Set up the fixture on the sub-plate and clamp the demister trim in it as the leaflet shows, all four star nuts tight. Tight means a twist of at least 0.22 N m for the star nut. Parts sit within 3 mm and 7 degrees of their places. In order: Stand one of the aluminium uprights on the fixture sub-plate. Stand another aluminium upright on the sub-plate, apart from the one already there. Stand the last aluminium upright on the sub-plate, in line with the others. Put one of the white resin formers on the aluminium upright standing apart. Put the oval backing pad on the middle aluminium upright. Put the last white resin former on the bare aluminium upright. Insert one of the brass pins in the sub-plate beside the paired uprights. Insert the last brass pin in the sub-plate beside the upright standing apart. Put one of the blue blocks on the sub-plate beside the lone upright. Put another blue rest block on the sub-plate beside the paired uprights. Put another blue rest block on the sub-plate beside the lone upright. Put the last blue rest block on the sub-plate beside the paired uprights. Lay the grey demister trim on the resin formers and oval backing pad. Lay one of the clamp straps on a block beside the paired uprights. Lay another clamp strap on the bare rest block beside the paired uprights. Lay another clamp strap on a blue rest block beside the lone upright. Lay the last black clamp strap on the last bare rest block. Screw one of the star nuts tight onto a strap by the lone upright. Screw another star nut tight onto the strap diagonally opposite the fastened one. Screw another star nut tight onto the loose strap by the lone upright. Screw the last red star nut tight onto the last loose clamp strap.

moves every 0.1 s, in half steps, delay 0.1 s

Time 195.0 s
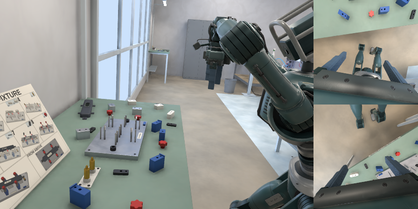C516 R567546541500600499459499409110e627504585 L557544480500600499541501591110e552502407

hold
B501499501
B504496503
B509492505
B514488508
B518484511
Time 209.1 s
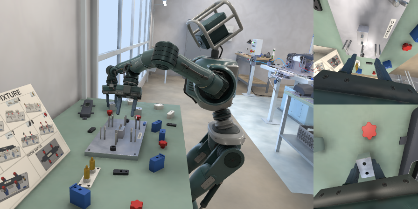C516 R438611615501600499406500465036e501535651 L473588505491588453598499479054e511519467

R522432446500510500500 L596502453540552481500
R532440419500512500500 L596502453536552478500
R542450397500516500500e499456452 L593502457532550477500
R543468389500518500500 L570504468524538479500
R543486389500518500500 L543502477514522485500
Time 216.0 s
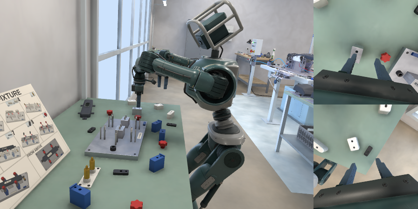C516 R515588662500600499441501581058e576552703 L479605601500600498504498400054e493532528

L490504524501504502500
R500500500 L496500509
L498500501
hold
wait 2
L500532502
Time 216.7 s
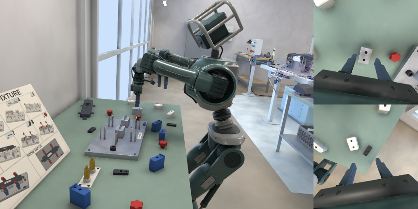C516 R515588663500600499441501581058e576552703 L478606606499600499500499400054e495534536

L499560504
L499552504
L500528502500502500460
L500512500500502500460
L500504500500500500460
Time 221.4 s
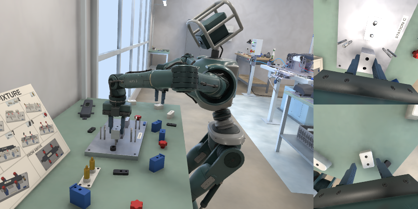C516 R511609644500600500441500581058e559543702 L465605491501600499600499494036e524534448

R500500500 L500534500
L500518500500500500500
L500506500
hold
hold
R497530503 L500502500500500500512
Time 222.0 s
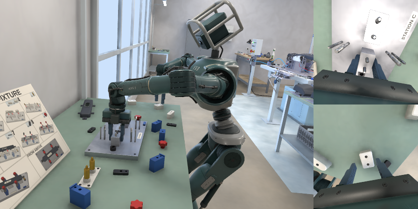C516 R511609644500600500441500581058e559543702 L465612491501600499600499494036e523537448

R496556507502502500500e490520500
R499548506 L500492500
R502526500500500500460 L500478500
R500510500500500500460 L500460500
R500500500500500500460 L502444500500500500497
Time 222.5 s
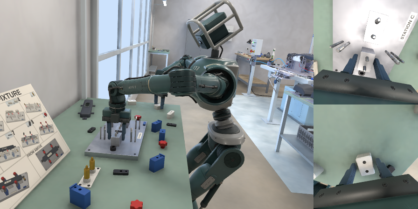C516 R511618645500600500442500581058e557546702 L465610491501600499600499494048e523537448

R500478500500500500460 L508434500500502500500
R499452496500500500460 L519430498500504500500
R490422481500496500500 L546440499500510500500
R481406460500490500500 L575452498500518498500
R469418433500482500500 L600470496500524498500
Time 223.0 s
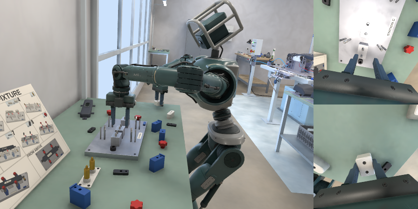C516 R510608643500600500441500581039e557544701 L470592491500600499600500490045e529534445

R460444410500476500500e394436452 L614488497500526498500
R454470394500474500500e380442434 L614498497500526498500
R452492392498474500500e387458423 L602502496500524498500
R452500392498472500500 L575502498500516498500
R451502389498470501500 L548500499500510498500
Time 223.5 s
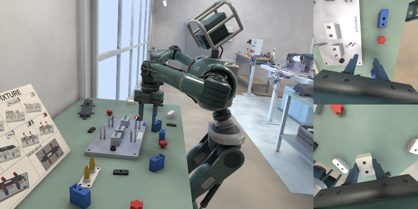C516 R500595618501600501425500566039e529530687 L499588490500600499595499468045e549543436

R449502389498472501500 L520502501
R449502389498472501500 L506502499
R449502389500470502500e435496394
R449500389500472502500e446500392 L500500500500502500500
R449500389500472500500e454510392
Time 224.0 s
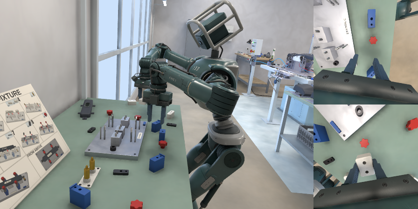C516 R487595587501600500409501542039e507527659 L505588490501600499593499464045e554546435

R449502389498472501500e463514390 L500500502500500500500
R449502389498472501500
R448500391500472502500
R455500405500474502500
R461502423500478502500
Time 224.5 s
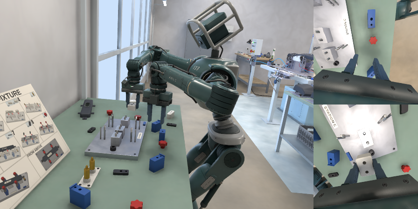C516 R474595556502600500401502517039e498531627 L505588490501600499593499463045e553545435

R473510450500486502500
R485518476
R491516494 L500500500
R496508499500498502500
R498504500
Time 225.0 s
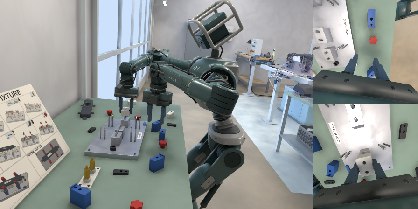C516 R469598543501600500400501506039e498535613 L505588490501600499593499463045e553545435

R498502500500500500500
hold
hold
R500502502
R500504502
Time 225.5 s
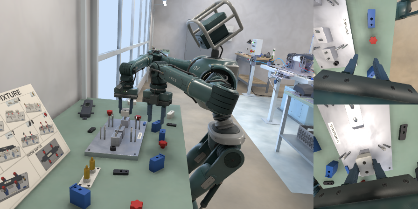C516 R469598543501600499400501506039e498536612 L505588490501600499593499463045e554545435

R500506502
R500506502
R500508500
R500510500
R500518500
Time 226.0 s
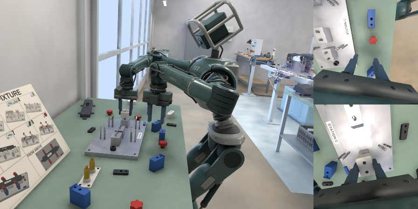C516 R468600543501600499400501506039e498537613 L505588490501600499593499463045e554545435

R502522500
R502514500
R500504500
hold
hold
R500504500500500500513
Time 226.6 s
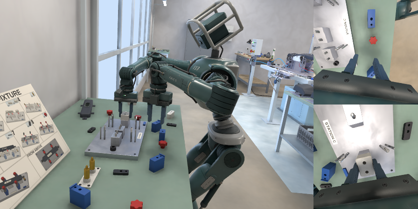C516 R469603543501600500400501506039e497538613 L505588490501600499593499463045e554545435

hold
hold
hold
R500486500 L501498506
R500464500 L500496516
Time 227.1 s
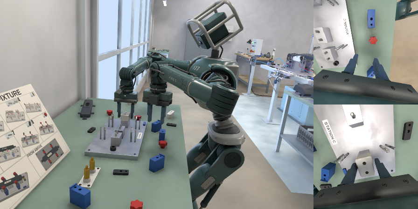C516 R469604543501600500400501506052e497539613 L505588490501600499593499463045e554546435

R499442506500502500500 L500496541
R500428516500506500500 L501498570e441450521
R500438541500510500506 L502498595e419430536
R503468573500518498500 L504498610
R503492597500524498500 L507502617
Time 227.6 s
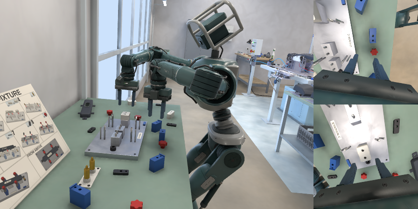C516 R469588550501600500401501512058e498531618 L505588508500600498593499463045e540535440

R504498612500528500500 L510504618
R504500620500532500500e520484614 L514508619e406442600
R505502623500532500500 L517514617e413452611
R505500623500530498500 L519522618e419466620
R504500620500530498500 L521528616e430480627
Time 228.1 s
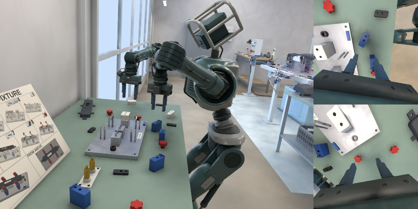C516 R469588582500600499408500539058e502527647 L508590540500600498593500463045e513518465

R504500620500530500500 L525532615e441490632
R504500620500530500500 L530532614e453498635
R505500623500532498500 L532532615e467504636
R505502623500532498500 L536532616e479512635
R504500618502530500500 L539532612e491518630
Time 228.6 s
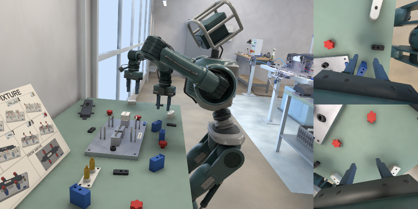C516 R470588616501600499424501565058e515528673 L515599572500600498593500463045e498515502

R504500618502530500500 L541532611e502522626
R504500620500530498500 L542530607e514522621
R504500618500530498500 L538524596e519524601
R502500618502530500500 L531518575
R502500620502530500500 L519512548502500500500
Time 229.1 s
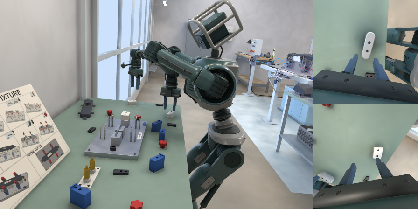C516 R470588649500600499446501584058e532532689 L526607600500600499593500463045e499521536

R503500616502530500500 L508506525
R505500608502528500500 L504502509
R503500587502522499500
R500500558500514498500
R500500533500508500500
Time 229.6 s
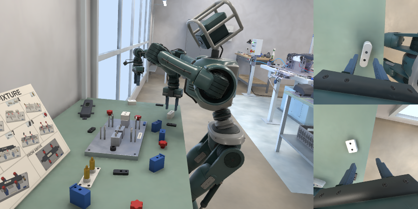C516 R471588677500600499468501595058e544537696 L529608605499600499593500463045e501523543

hold
R500500502502500500500
hold
hold
L500530500
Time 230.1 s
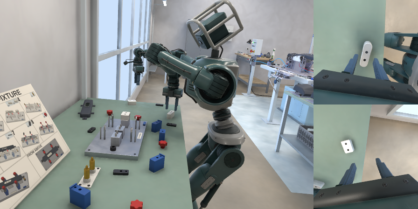C516 R471588680500600499470501595058e544537697 L528608605499600499593500463045e501523543

L500556500
L500550500
L500528502500498500460e497522505
Re500494498 L500510500500498500460e496516501
L500502500500500500460e498504500
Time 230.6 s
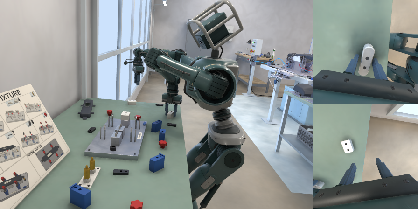C516 R471588680500600499470501595058e544537697 L528618605499600499593500464036e500529545

hold
hold
L500500500
L500498500
L500484500
L499466498
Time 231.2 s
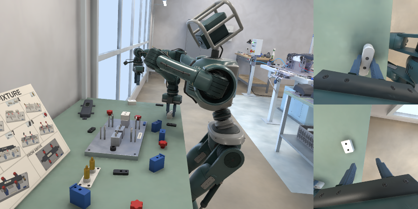C516 R471588680500600499470501595058e544536697 L528618605499600499593500464026e500530545

L489440485500498500500
L477420466500496500500
L459414441500494500500
L445420421498494500500e489454392
L436440406498492500500e492466381
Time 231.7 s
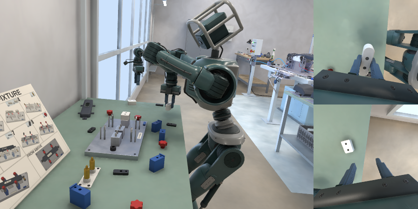C516 R471588680500600499470501595058e545536697 L523601597499600500594501466026e497521532

L435464402498490500500e494486379
L431484401498490500500e498500380
L430496399500490500500e506510384
L431502401500490500500e515512388
L432502399498490500500e522514394
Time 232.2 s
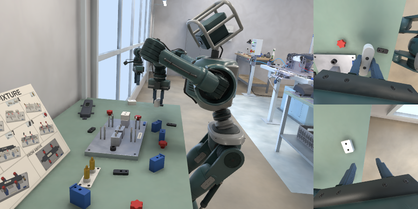C516 R471588680500600499470501595058e545537697 L505591570500600500597500474026e497518498

L432500399498490500500e529518400
L430500399500490500500e535520408
L430500400500490502500
L430500400498490501500
L430500400498490500500
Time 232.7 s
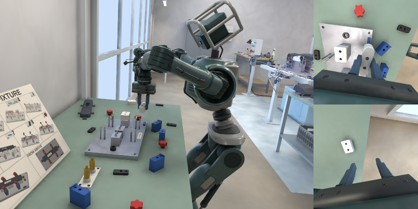C516 R471588680500600499470501595058e545537697 L487592542500600500599500484026e506523471

L430502400498490500500e536518445
L436510408500492502500e528516462
L444518418500492502500
L459524441
L477524468498496500500
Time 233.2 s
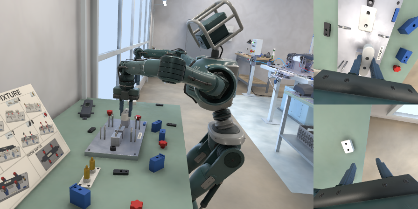C516 R471588680500600499470501595058e545536697 L469594516501600499600499493026e515529457

L487518486
L493510494
hold
hold
hold
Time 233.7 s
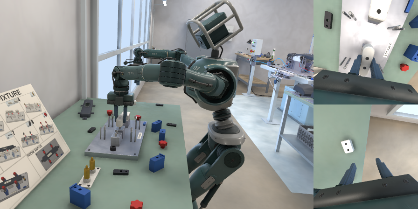C516 R471588680500600500470501595058e545536697 L466598511501600499600499494026e515532456

L500504500
L500508500
L500510500
L500512500
L500520500
L500524500
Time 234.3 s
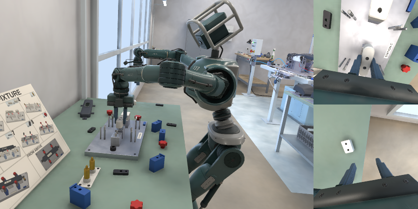C516 R471588680500600500470501595058e545536697 L466600511501600499600499494026e515533456

L500516500
hold
L502504500500500500500
hold
L500504500500500500513
hold
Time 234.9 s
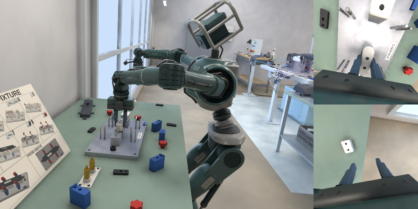C516 R471588680500600500470501595058e544536697 L466603511501600499600499494026e514534456

hold
hold
L502494500
L500474500
L500452500e508476500
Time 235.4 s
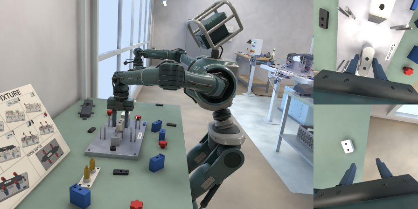C516 R471588680500600500470501595058e545536697 L466604511501600499600499494039e514534456

L500444500
L500450500
L498470500
hold
L500500500
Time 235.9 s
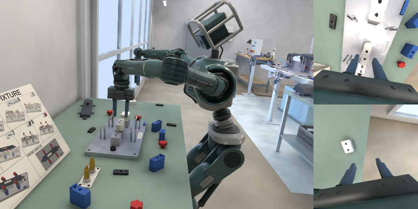C516 R471588680500600499470501595058e545537697 L466591511501600499600499494039e516529456

hold
hold
B501504500
B502511500
B504518500
B505524500
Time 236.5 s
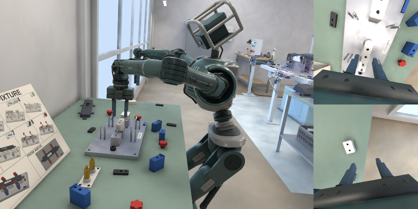C516 R470588677500600499470501595058e544537695 L465591508501600499600499494039e515529454

B506529499
B506531499
B506532500
B506530500
B506527499
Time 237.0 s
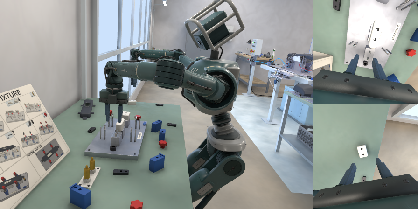C516 R466588661500600499470501595058e540537679 L461591492501600499600499494039e511529439

B505521499
B503514500
B501507500
hold
hold
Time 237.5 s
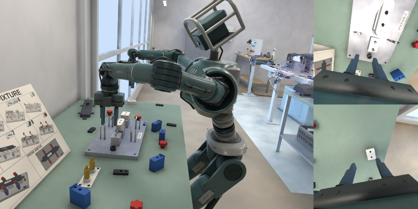C516 R464588653500600500470500595058e538537669 L458592483501600499600499494039e508529429

hold
hold
R498500501500500502500 L499500498
R482498514498500510500 L497498485
R471500526495500521500 L496496466500500500497
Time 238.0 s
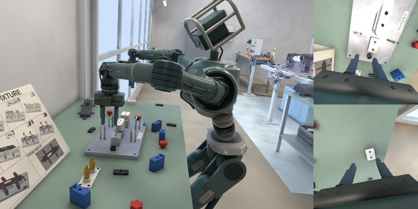C516 R463588654499600499470500595058e538537669 L458591483501600499600499494039e508529429

R478520530488500540500 L493496436
R494544525483500553500 L487498408
R518568511487500546500 L485502391e542520463
R534582496490500533500 L484512381e543518465
R525568492494500517500 L484522379e540518471
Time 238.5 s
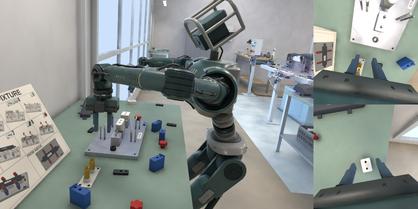C516 R462599659463592489471500596058e555546675 L456591460501600499600499494036e517533421

R511546497 L484530379
R502522499 L483532385
R500508500 L486532396498498500500
R500502500 L489522425
L494512457
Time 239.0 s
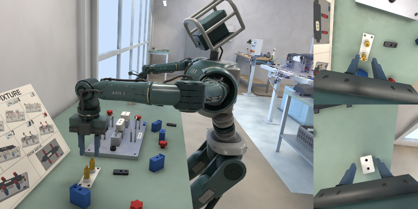C516 R464608659459590487471500596058e561549676 L453599429502600500600498495036e525539415

L496506483
L499502496
hold
hold
hold
R498530501
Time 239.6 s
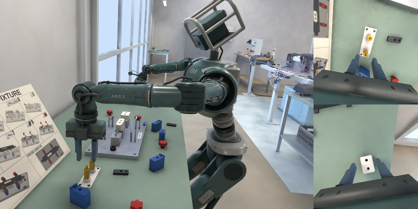C516 R464608659459590487471500596058e561549676 L452601426502600499600498495036e525540415

R496558501
R498552501
R500528500500500500460
R500512500500500500460
R500502500500500500460
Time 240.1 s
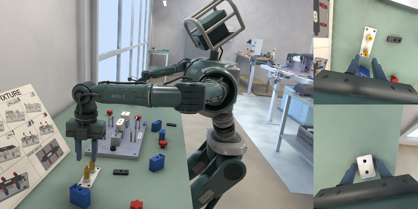C516 R463618659459590487471500596052e559550675 L452600426502600499600498495036e525540415

R500500500500500500460
R500500500500500500460
hold
R500496500
R500476500
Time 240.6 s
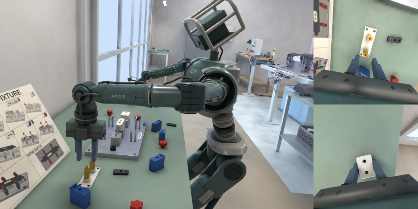C516 R463618659459590487471500596040e559550675 L452600426502600499600498495036e525540415

R499450496
R498422481500496502500
R499404463500492500500
R500404432500486500500
R499420403500480500500
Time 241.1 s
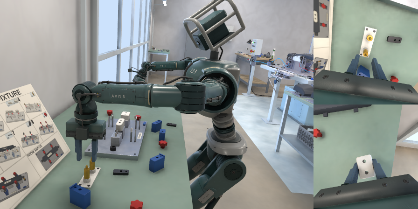C516 R463599653459590485466500594040e561549676 L452600426502600499600498495036e525540415

R498454388500476500500e463476493
R497482378498474500500
R497496376498474500500
R501500377500474500500
R501498379500476500500
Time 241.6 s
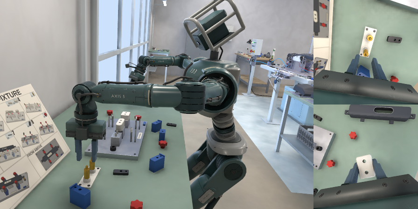C516 R463591620464590476445500584040e549543674 L452600426502600499600498495036e525540415

R501500379498476500500e427472472
R499500376498474501500e424470465
R499498378500474502500e418474455
R501498377500474500500e416476449
R501500379498474500500e420476441
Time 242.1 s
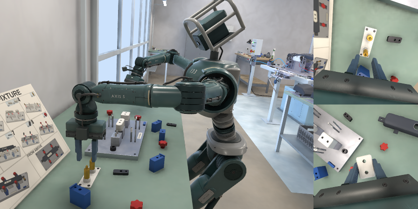C516 R464591586470590469427500568040e529536665 L452600426502600499600498495036e525540415

R501500379498474500500
R499498378498476500500
R498498380498476501500
R498500380500474502500
R499500378500474500500e439494405
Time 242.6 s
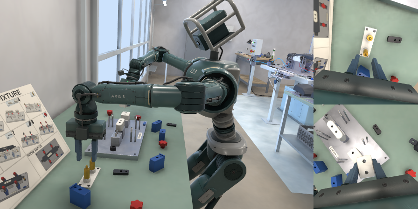C516 R464591552479590462413501548040e507532645 L452600426502600499600498495036e525540415

R499498378500476500500
R500500383500476502500
R501500379498474501500
R498498380498474501500
R498498382500476502500
